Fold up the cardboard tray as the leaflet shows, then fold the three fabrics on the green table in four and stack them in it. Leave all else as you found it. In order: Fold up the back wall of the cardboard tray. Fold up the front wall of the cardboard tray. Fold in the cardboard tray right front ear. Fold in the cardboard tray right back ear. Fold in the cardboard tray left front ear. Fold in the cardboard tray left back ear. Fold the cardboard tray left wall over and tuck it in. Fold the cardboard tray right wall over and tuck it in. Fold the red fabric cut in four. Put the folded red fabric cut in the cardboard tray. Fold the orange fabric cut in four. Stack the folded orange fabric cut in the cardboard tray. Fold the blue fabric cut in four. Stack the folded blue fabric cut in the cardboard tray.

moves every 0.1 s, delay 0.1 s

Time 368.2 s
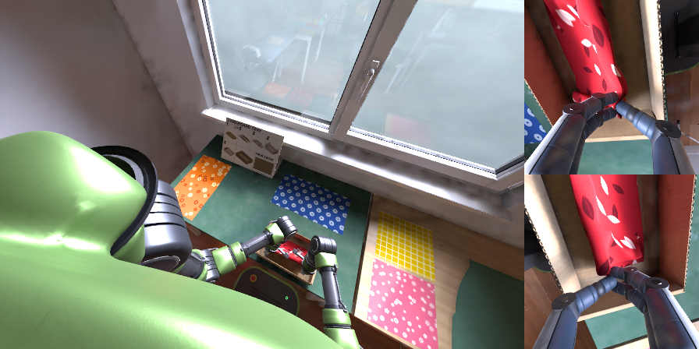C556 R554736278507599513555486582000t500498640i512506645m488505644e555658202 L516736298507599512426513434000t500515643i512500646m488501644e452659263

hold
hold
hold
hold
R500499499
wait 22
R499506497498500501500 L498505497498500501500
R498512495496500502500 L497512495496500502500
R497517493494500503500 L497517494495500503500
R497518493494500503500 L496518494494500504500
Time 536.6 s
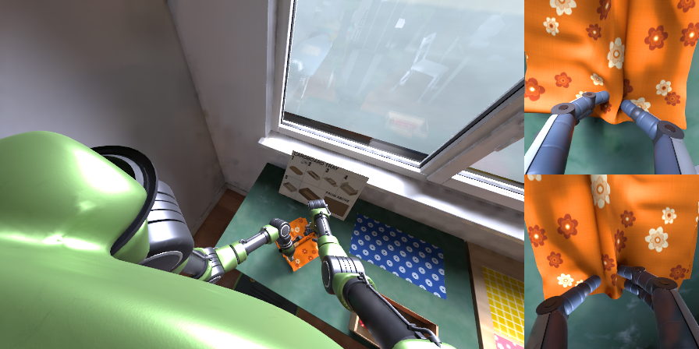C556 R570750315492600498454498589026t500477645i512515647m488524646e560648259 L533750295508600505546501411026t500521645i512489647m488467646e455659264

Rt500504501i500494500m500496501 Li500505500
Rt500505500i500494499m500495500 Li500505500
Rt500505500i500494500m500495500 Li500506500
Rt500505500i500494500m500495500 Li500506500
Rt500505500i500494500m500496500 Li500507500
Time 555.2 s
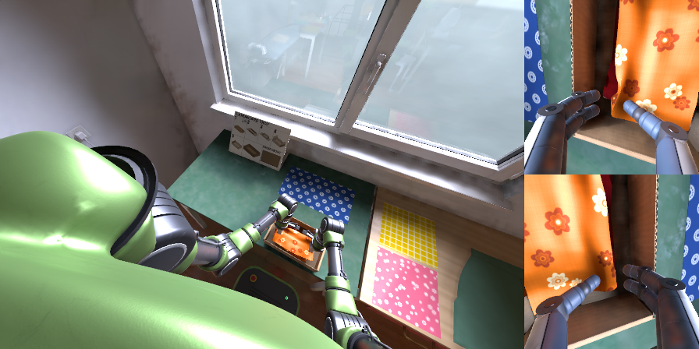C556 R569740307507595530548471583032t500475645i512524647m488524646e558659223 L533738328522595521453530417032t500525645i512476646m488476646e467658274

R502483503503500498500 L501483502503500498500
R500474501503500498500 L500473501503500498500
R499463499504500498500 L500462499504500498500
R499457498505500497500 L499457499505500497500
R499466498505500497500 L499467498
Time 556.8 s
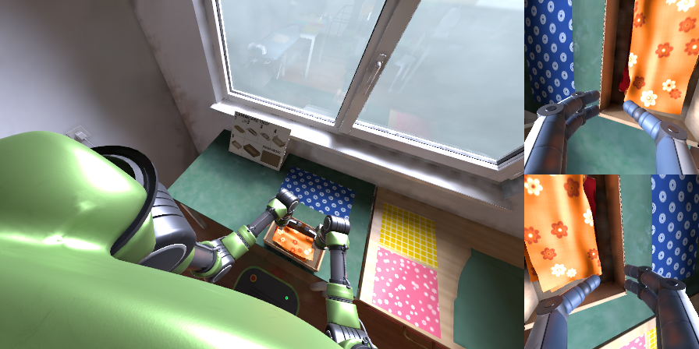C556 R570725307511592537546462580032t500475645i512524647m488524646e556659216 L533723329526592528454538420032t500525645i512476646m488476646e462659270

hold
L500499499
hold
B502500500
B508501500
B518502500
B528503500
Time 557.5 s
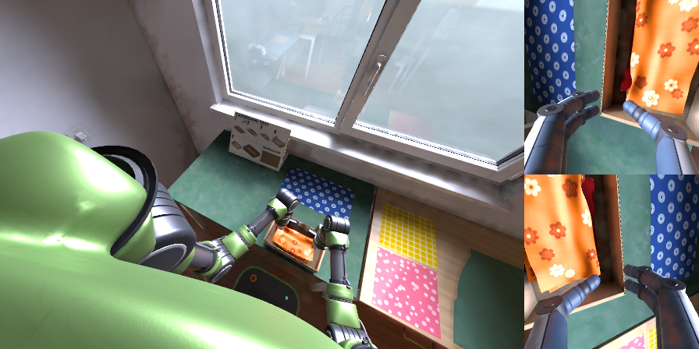C556 R570724309511592537546462580032t500475645i512524647m488524646e557659219 L534722330526592529454538420032t500525645i512476646m488476646e463659272

B536504500
B544505499
B551505499
B556506499
B558506500
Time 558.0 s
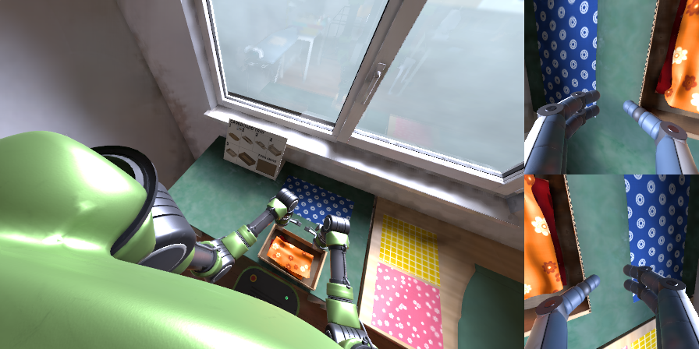C556 R570725308511592537546462580032t500475645i512524647m488524646e555659214 L533722329526592528454538420032t500525645i512476646m488476646e461659267

B560507500
B561506500
B560506499
B557506499
B552506499
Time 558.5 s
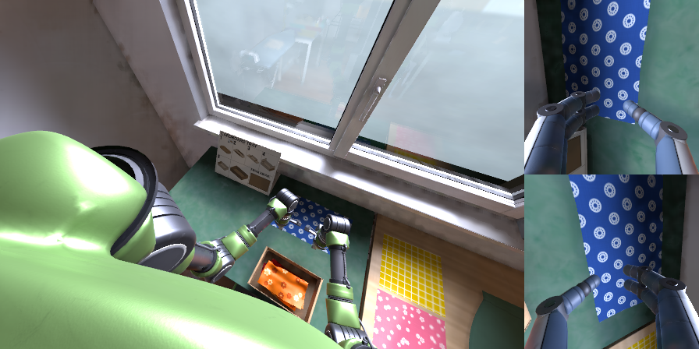C556 R570725307511592537546462580032t500475645i512524647m488524646e556659216 L533723328526592528454537419032t500525645i512476646m488476646e462659269

B546505500
B539504500
B531503500
B522502500
B513501500
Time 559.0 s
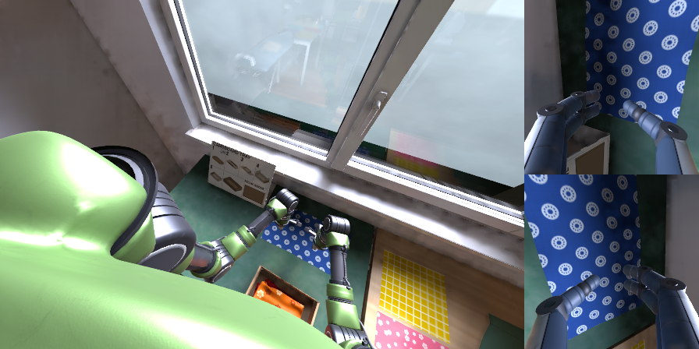C556 R569725306511592537546463580032t500475645i512524647m488524646e555659214 L533723327526592528454537419032t500525645i512476646m488476646e461659267

hold
hold
hold
hold
hold
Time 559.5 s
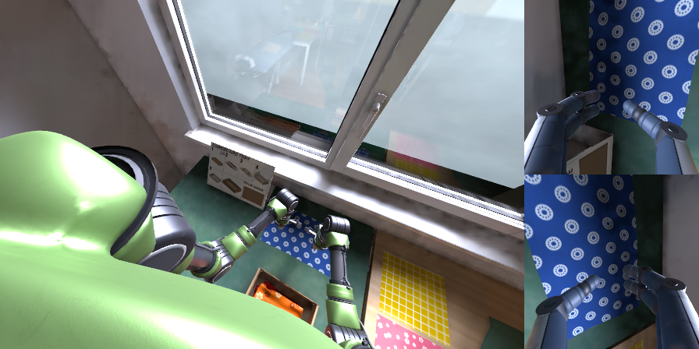C556 R570724308511592537546462580032t500475645i512524647m488524646e557659217 L533722329526592528454538420032t500525645i512476646m488476646e463659270

hold
hold
hold
hold
R503502502499507502500 L497502493498493500500
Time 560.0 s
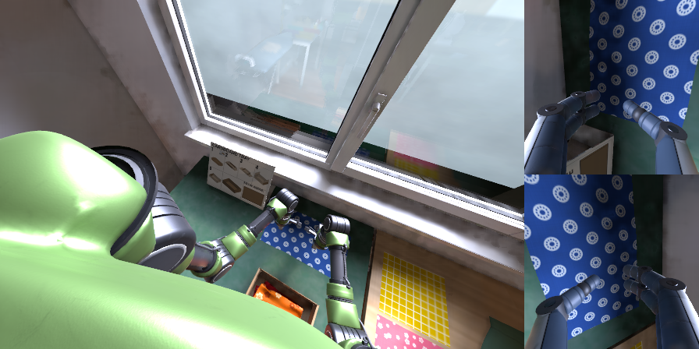C556 R570725307511592537546462580032t500475645i512524647m488524646e556659216 L533722329526592528454538419032t500525645i512476646m488476646e462659270

R507505506498514504500 L494505489496485499500
R511507510498520505500 L492508485494479499500
R512507511498521505500 L491508485494477499500
R512507510497522505500 L491508484494477499500
R511507509497521506500 L491509483494477499500
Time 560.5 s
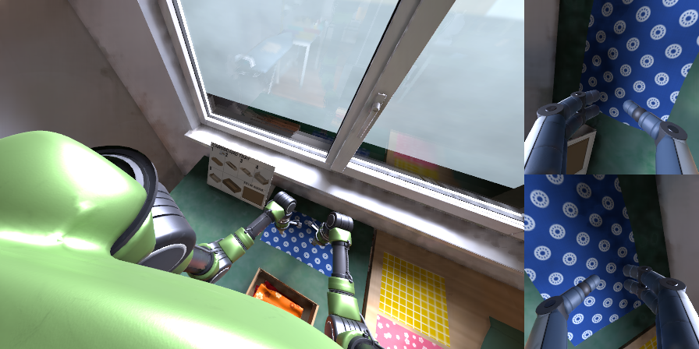C556 R574728311514594530569469565032t500475645i512524647m488524646e558659222 L530726323519594528481531407032t500525645i512476646m488476646e459659267

R511507509497522506500 L491508483494477499500
R511508509498521505500 L492509483494477499500
R507509512498522505500 L498509481493477499500
R503510514498521505500 L506510478493478499500
R499511516497521506500 L511510475493478499500
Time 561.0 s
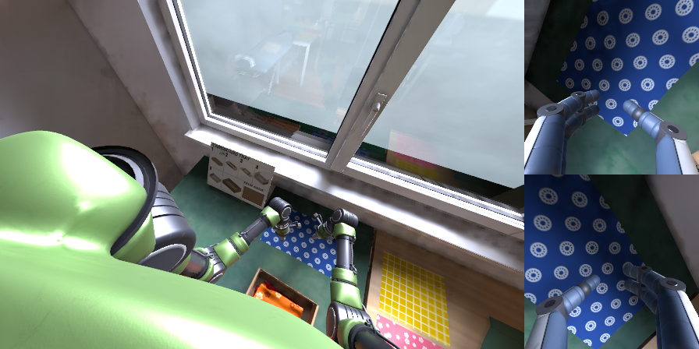C556 R578732316514597522588478541032t500475645i512524647m488524646e560658229 L529730315511597524513522403032t500525645i512476646m488476646e456659264

R498512517497521506500 L513510474494478499500
R498512517497522506500 L513510474494477499500
R498512517498522505500 L513510474494477499500
R498512517498522505500 L512511474494477498500
R498512516498521505500 L513511474494477498500
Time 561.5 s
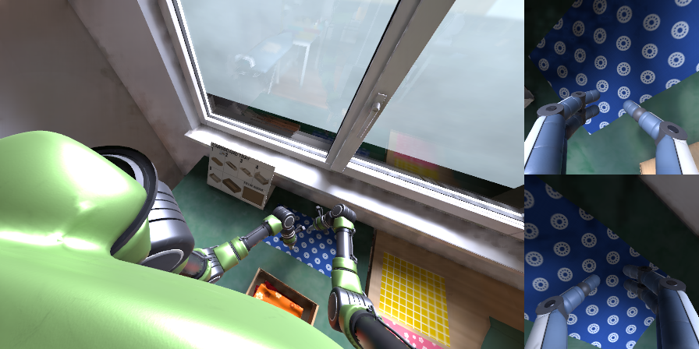C556 R577737323513598514598485515032t500475645i512524647m488524646e563656238 L534734305505598518541515410032t500525645i512476646m488476646e454659263

R498510516498521506500 L516512477494477498500
R498509516498521506500 L519512480494477499500
R498509516498521506500 L522513483493477499500
R498508516498522505500 L523513484493478499500
R498509515497522505500 L523513484494478498500
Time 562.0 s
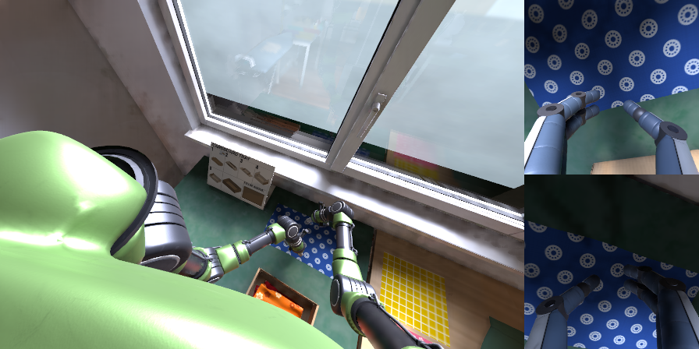C556 R576741330508599507599494485032t500475645i512524647m488524646e566653246 L542740297501599510569507428032t500525645i512476646m488476646e456659265

R498508515498522505500 L522513484494478498500
R497508515498521506500 L522512484494477498500
R497507514498520505500 L522511485494478498500
R498505510499514504500 L515508488496484499500
hold
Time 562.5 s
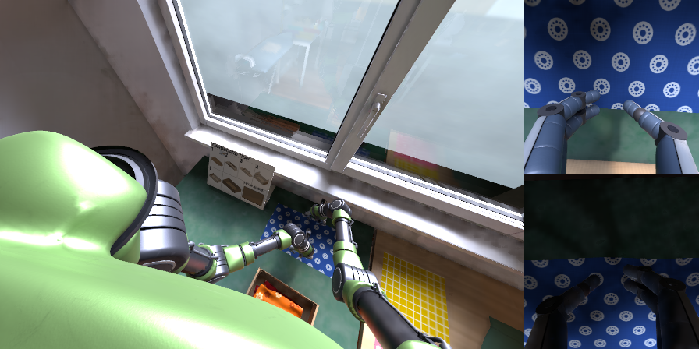C556 R575745336501600502590499457032t500475645i512524647m488524646e568650253 L551745291501600502588500453032t500525645i512476646m488476646e460659267

L502501497
R499499499500501500500
hold
hold
hold
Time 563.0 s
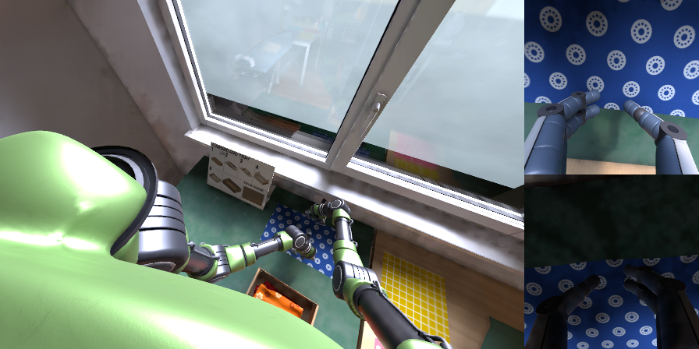C556 R575745336501600501589500454032t500475645i512524647m488524646e568650253 L552745290501600502589500455032t500525645i512476646m488476646e460659267

hold
hold
L500500500
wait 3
R499505498 L498505500
R499509497 L496510501499500500500
R499512497499500500500 L496512501
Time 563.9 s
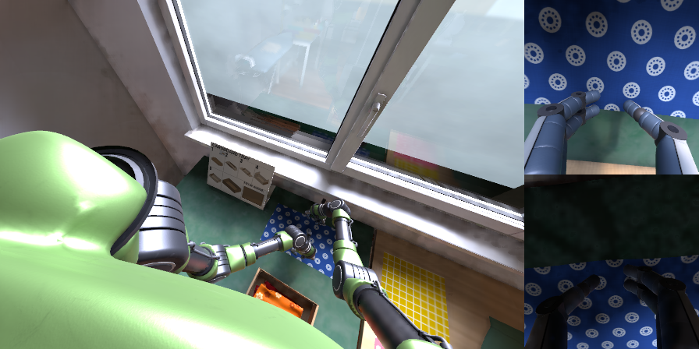C556 R575747336501600501589500454032t500475645i512524647m488524646e568650254 L551747290501600502589500455032t500525645i512476646m488476646e461659267

R499511498 L498511500
R499509498 L499509499
R499507499 L500507499
hold
Ri500499500 L499503499m500500501
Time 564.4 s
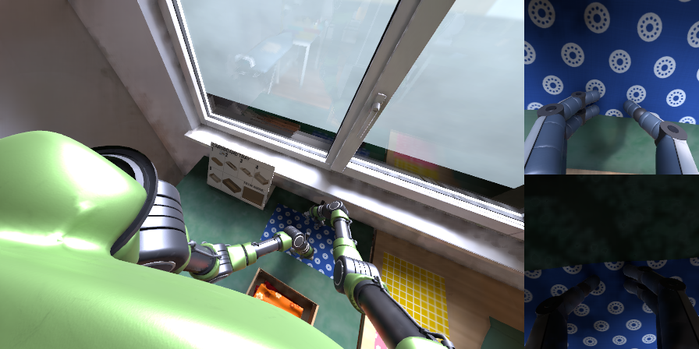C556 R575750336501600501589499454032t500475645i512524646m488524646e569648257 L551750291501600501589500455032t500525645i512476646m488476646e462659268

hold
hold
Rt500504500i500495500m500496500 Lt500495500i500504500m500504500
hold
Rt500504500 L499503499500500500500i500504500
Rt500504500i500496500m500496500 Lt500495500i500504501m500504501
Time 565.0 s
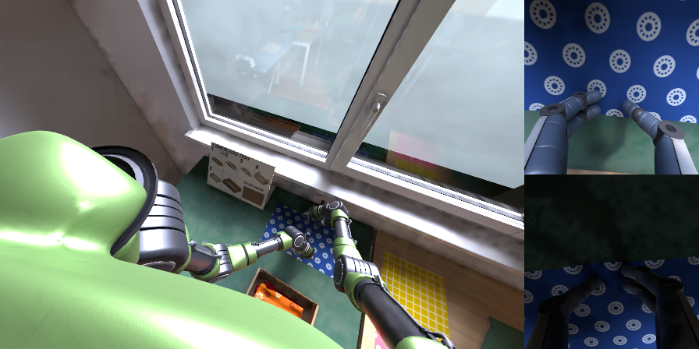C556 R575750336501600501589500454026t500478645i512521646m488521646e569648258 L551750291501600501589500455026t500522645i512479646m488479646e463659268

Rt500504500i500496500 Lt500495500i500504501
Rt500504500i500496500m500496500 Lt500495500i500504500m500504501
Rt500504500i500496500 Lt500495500i500505500m500504500
Rt500504500i500496500m500497500 Lt500495500i500505500m500505500
Rt500504500i500496500m500497500 Lt500495500i500505500m500504500
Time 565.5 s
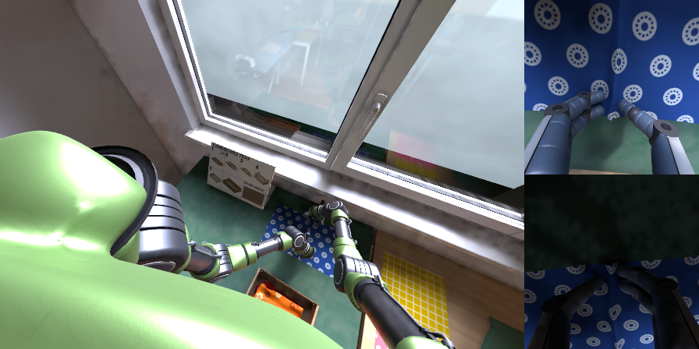C556 R575750336501600501589500454017t500482645i512515646m488517646e569648258 L552750291501600501589500455014t500515646i512485646m488485646e463659268

Rt500505500i500496500m500497500 Lt500495500i500505500m500504500
Ri500496500m500497500 Lt500495500i500505500m500504500
Rt500505500i500496500m500497501 L498503500t500495500i500505500m500504500
Rt500505500i500496500m500497501 Lt500495500i500505500m500504501
Ri500496500m500496500 Lt500495500i500505500m500504501
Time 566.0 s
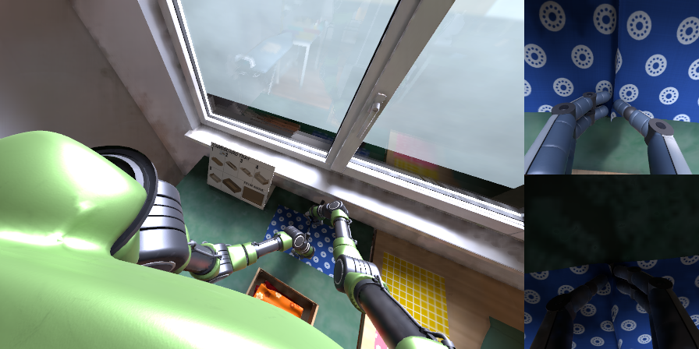C556 R575750336501600501589500454007t500487645i512510646m488513646e569648258 L552750291501600501589499455003t500510646i512490646m488490646e463659268

Rt500505500i500496500m500496500 Lt500495500i500505500m500504500
Rt500505500i500496500m500496500 Lt500494500i500505500m500505500
Ri500496500m500496500 Li500506500m500505500
Rt500505500i500496500m500496500 Lt500498499i500507499m500506500
Rt500506500i500495500m500496500 Lt500496498i500503499m500503499
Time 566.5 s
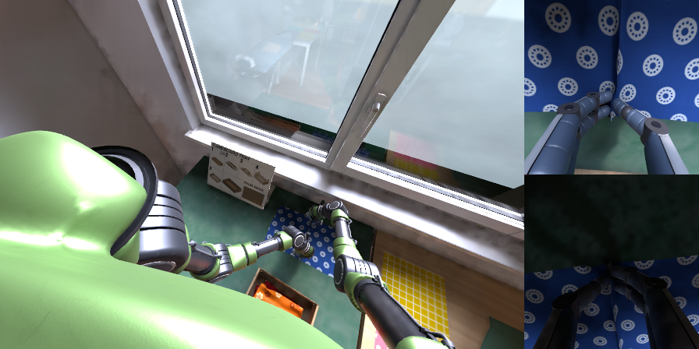C556 R575750336501600501589500454000t500491646i512507647m488508647e569648258 L552750291501600501589499455000t500509647i512493648m488493648e463659268

Rt500501500i500494500m500495500 Lt500484492i500512494m500511495
Rt500501499i500498499m500494500 Lt500473485i500519489m500519490
Rm500493499 Lt500466478i500526485m500525486
Rm500495499
Rt500514494i500489496m500491496 Lt500467479m500523487
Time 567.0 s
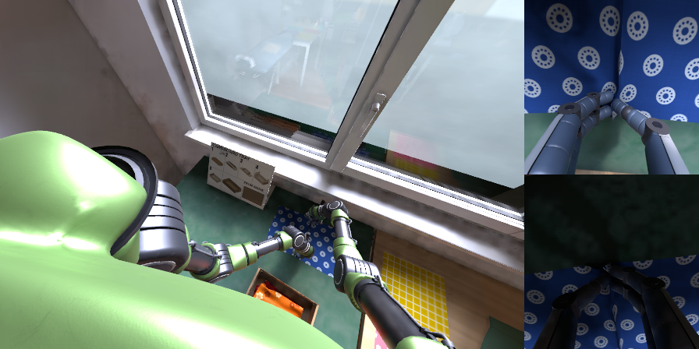C556 R575750336501600501589500454000t500490646i512506647m488505647e569648258 L552750291501600501589499455000t500508646i512494647m488495647e463659268

Rt500525487i500480491m500484491
Rt500532480i500474486m500477486
hold
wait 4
R500498498 L497499499
R499493497 L497495498
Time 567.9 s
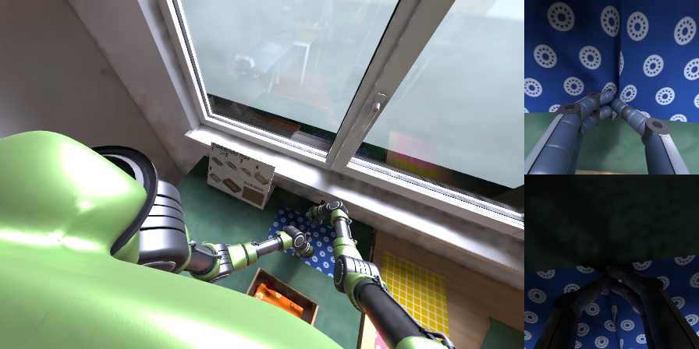C556 R575750336501600501589500454000t500493645i512504646m488504646e569648258 L552750291501600501589499455000t500508646i512494647m488495646e463659268

R498487495 L496489495
R496482492 L496483492
R494479488 L493479487
R493479486 L492479485
R494484489 L494485489
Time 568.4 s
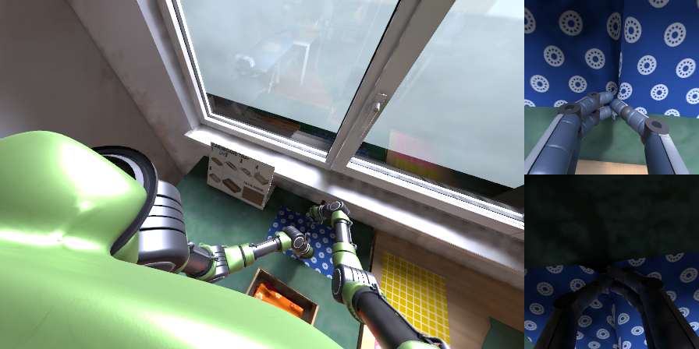C556 R573743332501600501589500454000t500493645i512503646m488504646e566653248 L549743287501600501589500455000t500507646i512494647m488495646e457659265

hold
L499498498
hold
hold
hold
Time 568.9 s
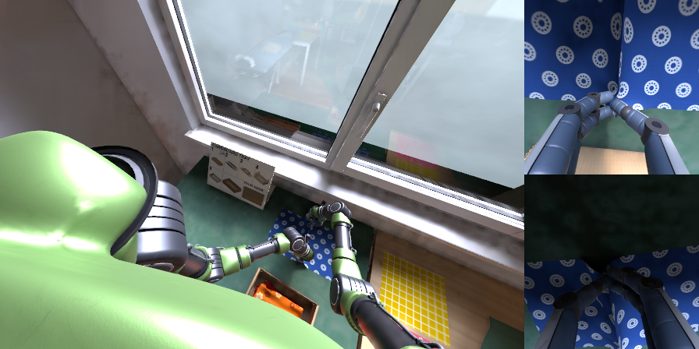C556 R572741331501600500589500454000t500493645i512503646m488504646e565654245 L549742286501600501589500455000t500507646i512494647m488495646e456659265

hold
hold
hold
hold
hold
hold
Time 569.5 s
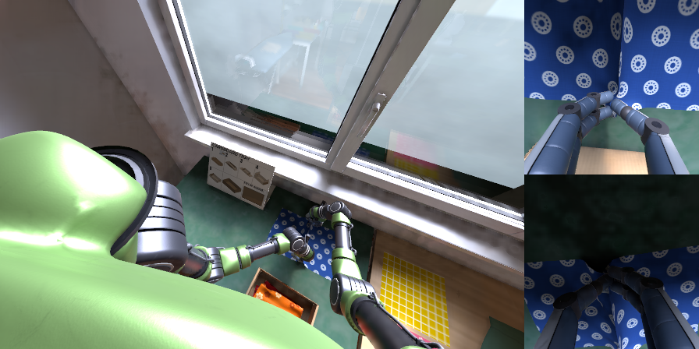C556 R572741331501600500589500454000t500493645i512503646m488504646e565654245 L549742286501600501589500455000t500507646i512494647m488495646e456659265

hold
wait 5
R497493495 L497493494
R495487491 L495486489
R492481487 L493481485
R492479486 L493479485
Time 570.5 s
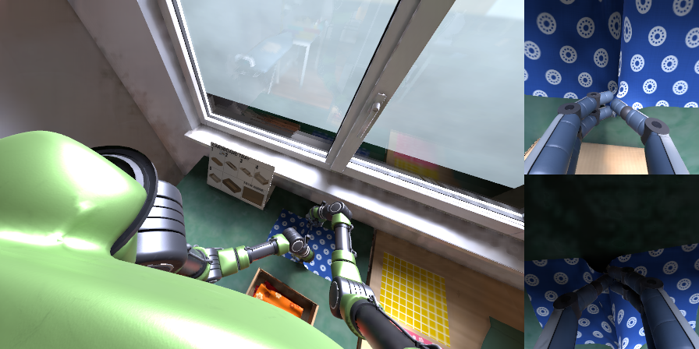C556 R571738329501600501589500454000t500493645i512503646m488504646e563655241 L548738284501600501589500455000t500507646i512494647m488495646e453659264

R492475487 L493476486
R493471489 L493471489
R494468490 L494468490
R494466491 L493467491
R494466494 L494466493
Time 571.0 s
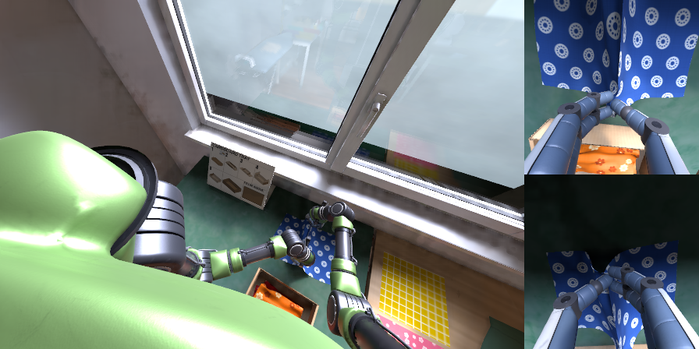C556 R568726324501600501589500454000t500493645i512503646m488504646e561657234 L545726279501600501589500455000t500507646i512494647m488495646e447658262

R494465496 L493466496
R494465498 L494465498
R494465499 L494465498
R494465499 L494465498
R493465500 L493465499
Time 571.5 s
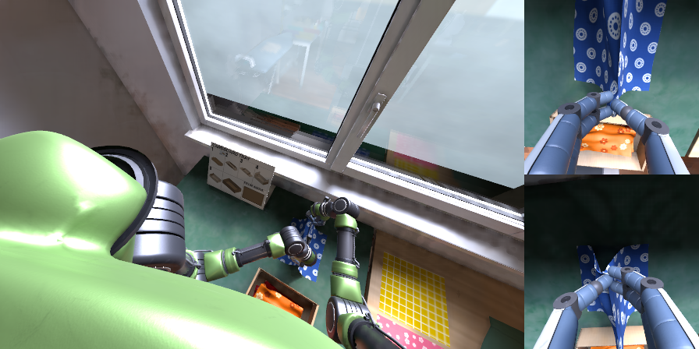C556 R566712323501600501589500454000t500493645i512503646m488504646e560657231 L543712278501600501589500455000t500507646i512494647m488495646e444658262

R490465502 L490466502
R486465505 L486466505
R484466507 L483466507
R482467509 L482467507
R483473508 L483474507
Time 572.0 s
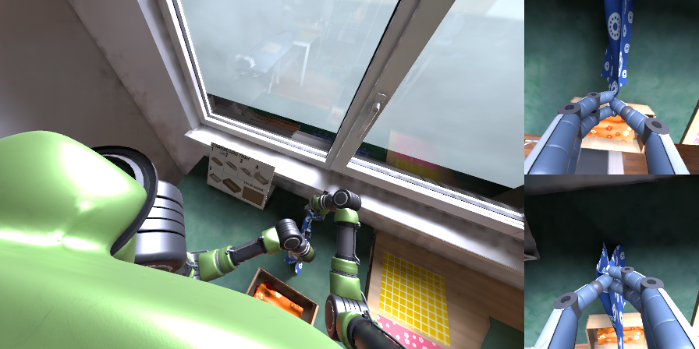C556 R561698326501600501589499454000t500493645i512503646m488504646e560657234 L537698281501600501589499455000t500507646i512494647m488495646e441657260

R485481507 L485482506
R491490504
R495495502 L495496501
hold
hold
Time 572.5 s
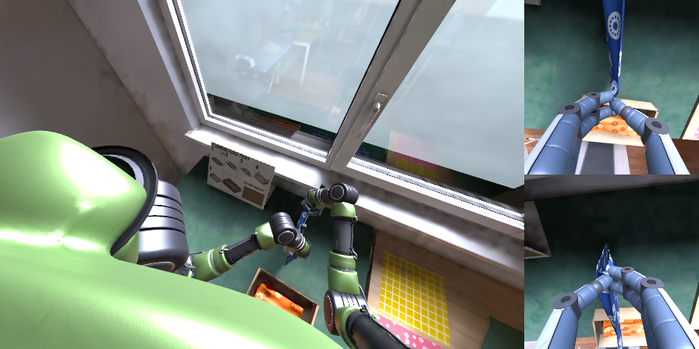C556 R557693328501600500589499454000t500493645i512503646m488504646e559657236 L534693282501600501589500455000t500507646i512494647m488495646e440657258

hold
hold
hold
hold
hold
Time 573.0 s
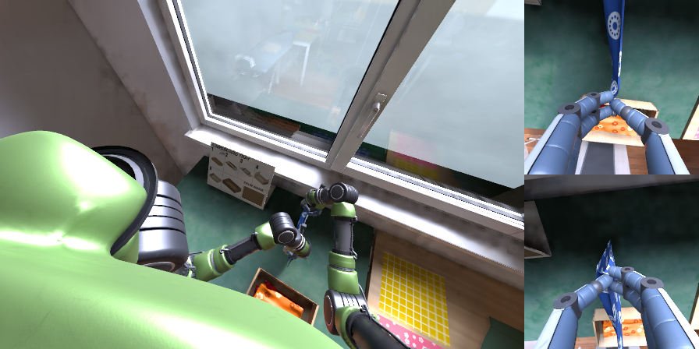C556 R557693328501600500589500454000t500493645i512503646m488504646e559657236 L534693282501600501589500455000t500507646i512494647m488495646e440657258

hold
hold
hold
hold
hold
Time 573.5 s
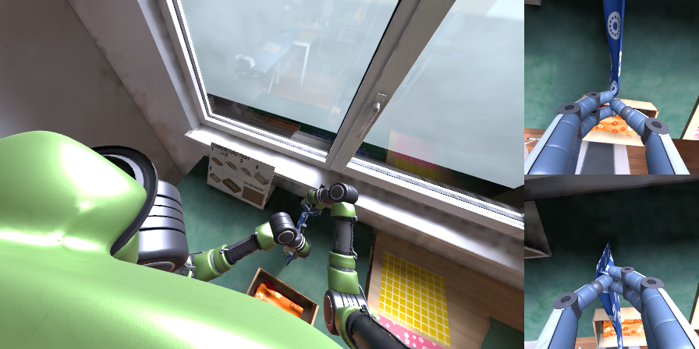C556 R557693328501600500589500454000t500493645i512503646m488504646e559657236 L534693282501600501589500455000t500507646i512494647m488495646e440657258

hold
hold
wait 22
R504506497501500501500 L504506496501500501500
R509513495501500502500 L509513494501500502500
R515518492502500503500 L515518491501500502500
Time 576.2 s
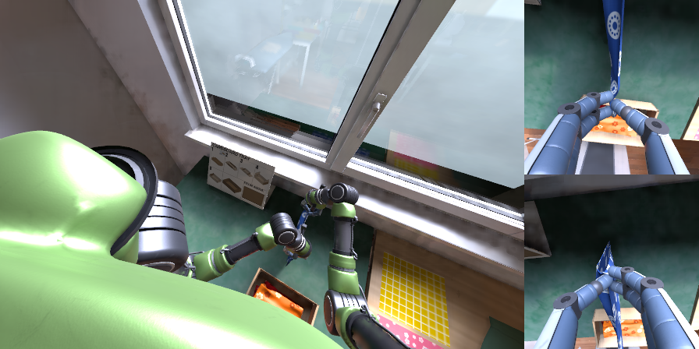C556 R558695327500600501589501454000t500493645i512503646m488504646e560657235 L535695282500600502589501455000t500507646i512494647m488495646e440657259

R518519491502500503500 L518518490501500502500
R520518489502500503500 L520518489501500502500
R520519489 L520518488502500503500
R522521488501500502500 L522521487
R524524487501500502500 L523524486501500503500
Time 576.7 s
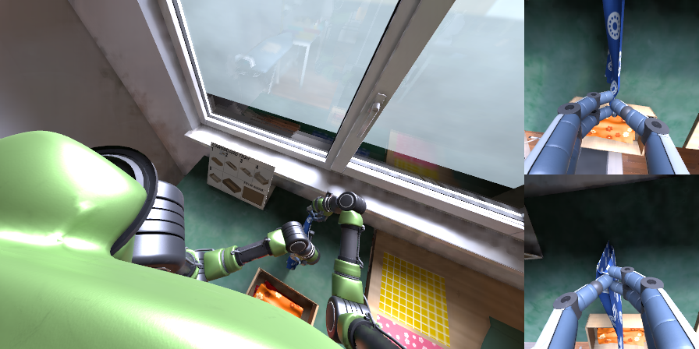C556 R566703323496600503589505455000t500493645i512503646m488504646e560658231 L543703278496600504589506455000t500507646i512494647m488495646e446658263

R526526486502500503500 L525526486501500502500
R526527486 L526527485501500502500
R526527486502500502500 L527527485501500502500
R527526486501500502500 L527527485501500502500
R527527486501500502500 L526527485501500502500
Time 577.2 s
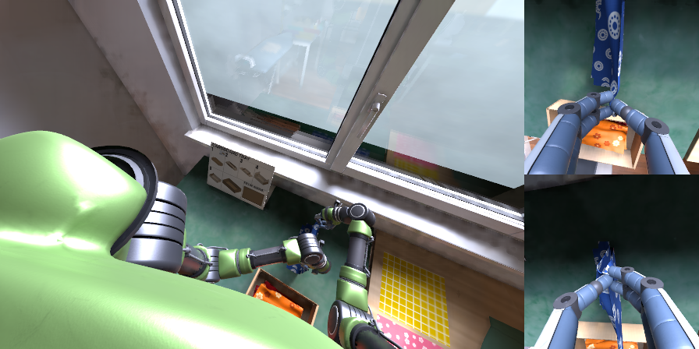C556 R578715317491599505589510455000t500493645i512503646m488504646e561658228 L555716272491599505589510455000t500507646i512494647m488495646e457659266

R526527486501500502500 L526527485502500502500
R526527486502500502500 L526527486502500502500
R526526486502500502500 L526527485501500502500
R527526486502500502500 L527527485501500502500
R527526485 L527526485
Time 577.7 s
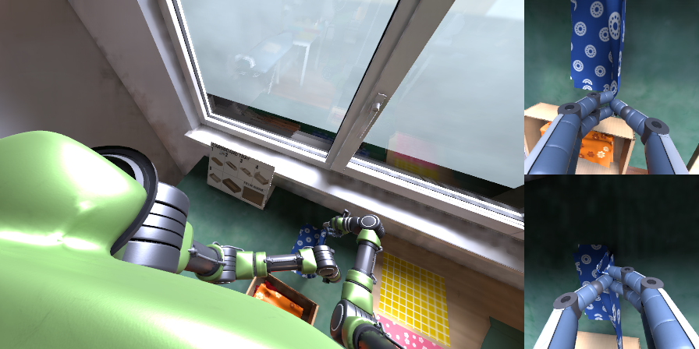C556 R589727311488599508588514455000t500493645i512503646m488504646e564658228 L566727266487599508588515455000t500507646i512494647m488495646e470658266

R527526485500500501500 L528526485
R527526485500500501500 L527526485500500500500
R528525486 L528526485500500500500
R528525485 L528525484500500501500
R528525485501500500500 L528525485
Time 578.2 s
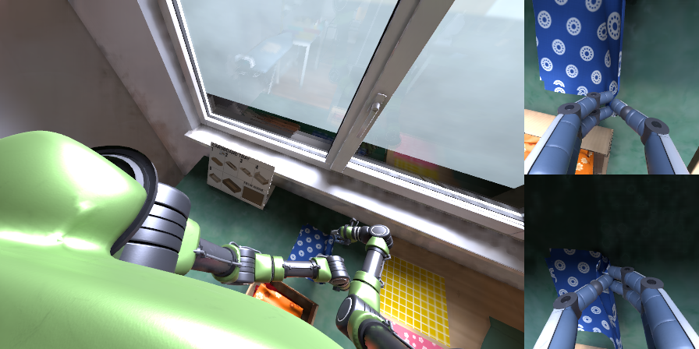C556 R600737306486599508588516455000t500493645i512503646m488504646e570656232 L576737261486599508588516455000t500507646i512494647m488495646e486654265

R527525485 L527525484
R527525486501500501500 L528526485501500500500
R525524486 L526524485
R518516490 L518516490
R509508495 L509508494
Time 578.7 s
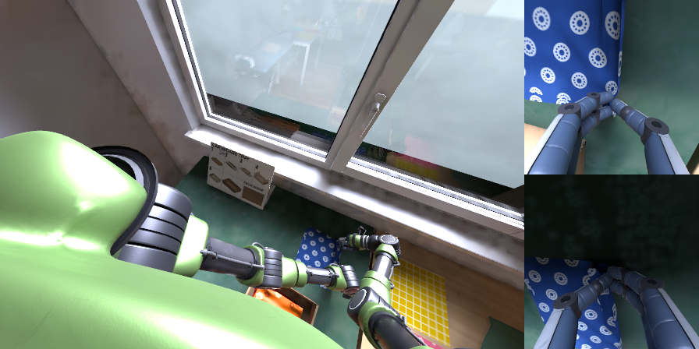C556 R610748300484598509588518456000t500493645i512503646m488504646e578654237 L588748255485598509588518456000t500507646i512494647m488495646e506645262

hold
R499499500
hold
hold
hold
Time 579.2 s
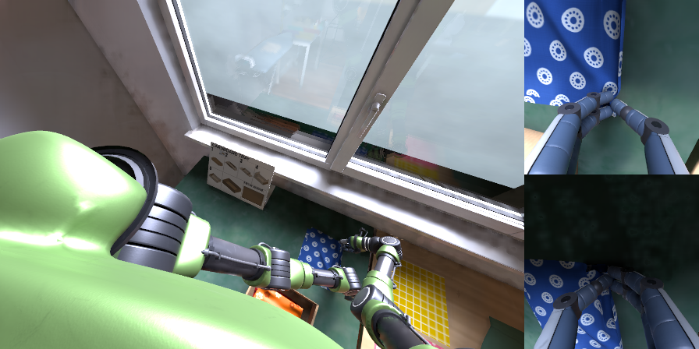C556 R612748300485598509588517456000t500493645i512503646m488504646e579653237 L589748254485599509588517456000t500507646i512494647m488495646e509644262

R501499499500500499500t500528482i500478487m500479488 L501500499t500469480i500525486
R502499498499500498500t500516490i500490493m500491494 L502500498499500499500t500482489i500513493m500510494
R504499497499499497500t500490499i500515500m500514500 L504499497498501498500t500509498i500488499m500486500
R505499497499498497500t500475501i500527501m500531501 L505499496498502497500t500526500i500478500m500470501
R507499496499497496500t500468502i500534501m500531501 L507498495498503496500t500530501i500469500m500469501
